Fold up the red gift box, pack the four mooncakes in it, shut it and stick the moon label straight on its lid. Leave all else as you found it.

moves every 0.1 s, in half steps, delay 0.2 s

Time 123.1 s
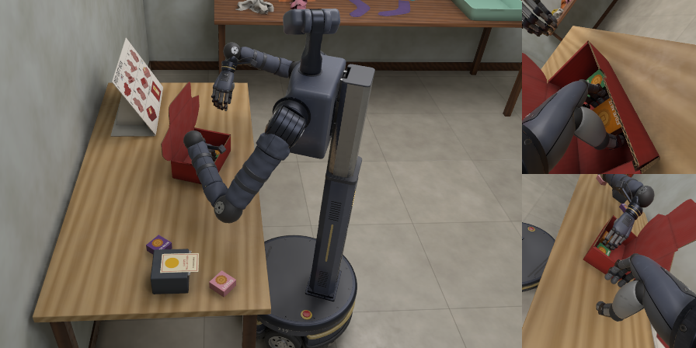C539 R475786723500600498472498404044t515517624i521576625m504576625r487577622l472578610e551764761 L460817653498600500474499404070t515496624i521411626m503411625r487410621l473411609e485788562

L500410500
L500392500t500502500m500498500
L501396497
L496406486500496500500
L491426470500490500500
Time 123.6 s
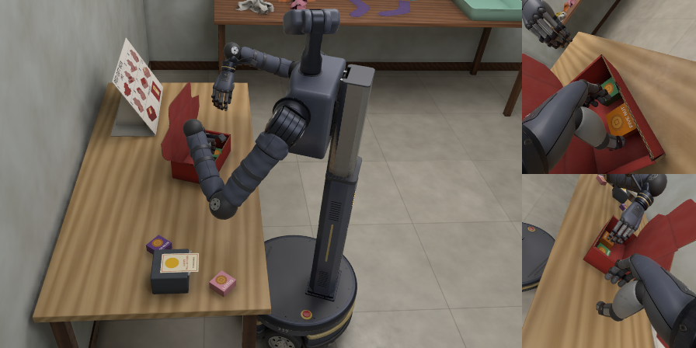C539 R475786723500600498472498404044t515517624i521576625m504576625r487577622l472578610e551764761 L460801653498600500474500404075t515498624i521408626m504408625r487408621l472407608e480785565

L484462440498480501500
L476492412499472503500e530496423
L472506397499466503500e548496407
L471508396498464504500e553488406
L470510399498466504500e555482410
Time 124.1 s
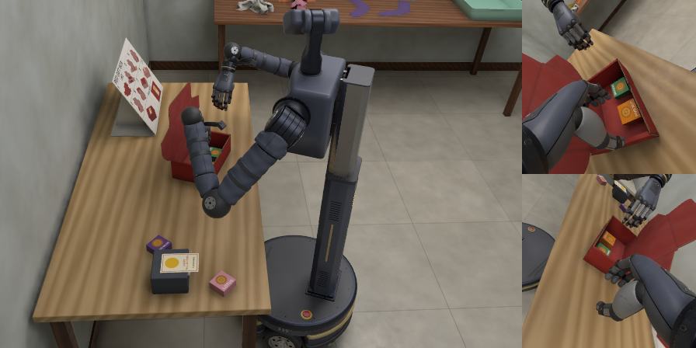C539 R475786723500600497472497404044t515517624i521576625m504576625r487577622l472578610e551764761 L457786641497600500487499401075t515498624i521408626m504408625r487407621l472406608e477780556

L471510400498466504500e558478412
L470508399498466504500e563474419
L470508399498464504500
L472508397498464504500
L472508397498466504500e566476447
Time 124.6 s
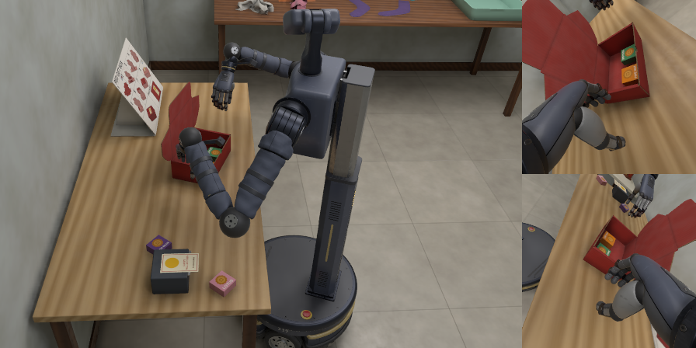C539 R475786723500600498472498404044t515517624i521576625m504576625r487577622l472578610e551764761 L448788613494600497520498402075t515498624i521408626m504408625r487407621l472406608e493775532

L471508400498466504500e564484463
L471510400498466504500e560492475
L470510399497466502500e556498484
L470508399498464504500
L470508399498464504500
